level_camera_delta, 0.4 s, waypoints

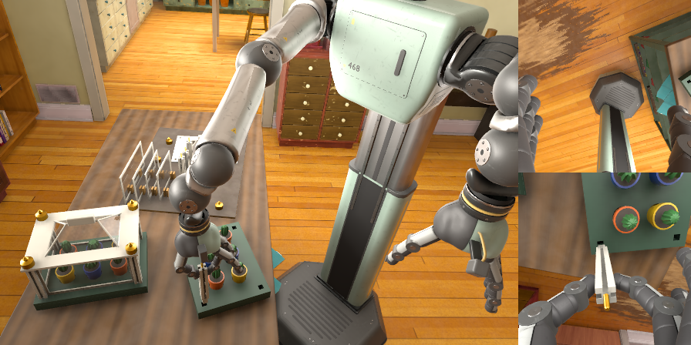R -82 685 513, 6 100 2, 93 -6 37, 10, tips 0 -14 143, 23 78 145, 0 13 146, -23 78 145. L 322 470 364, 1 100 0, -91 0 41, 126, tips 0 76 145, 23 -74 147, 0 -74 147, -23 -74 147. Base. Camera 847, 4 61 79, 100 -6 0

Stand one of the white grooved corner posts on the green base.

R500508503500500502490t500533479i500500500m500452462r500500500 L500500500 B500500500
